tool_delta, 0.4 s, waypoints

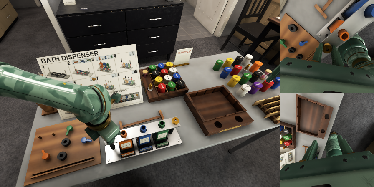R 423 281 264, -1 100 1, 71 1 -71, 59. L -114 456 173, 0 100 0, 75 0 -66, 25. Base. Head 0 51. Camera 591, 0 78 63, 100 0 0

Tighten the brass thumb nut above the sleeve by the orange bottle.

R500500500 L500499500500500599491 B500500500
